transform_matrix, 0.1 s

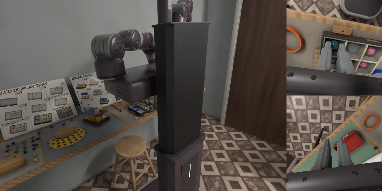R 187 -456 171, 1 0 -100, 52 86 0, 17. L 264 -239 35, 0 0 -100, -3 100 0, 17. Base. Camera -497 439 497, 76 -54 -36, -61 -79 -7
right matrix: -0.856 0.517 0.006 0.187 0.517 0.856 0.002 -0.456 -0.004 0.005 -1.000 0.171; gripper: 0.017
left matrix: -1.000 -0.026 -0.004 0.264 -0.026 1.000 0.003 -0.239 0.004 0.003 -1.000 0.035; gripper: 0.017
base: 0.000 0.000 0.000

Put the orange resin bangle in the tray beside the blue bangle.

right matrix: -0.912 0.409 0.012 0.206 0.409 0.912 -0.007 -0.433 -0.013 -0.001 -1.000 0.148
left matrix: -1.000 -0.017 -0.018 0.266 -0.017 1.000 0.018 -0.228 0.018 0.018 -1.000 0.060
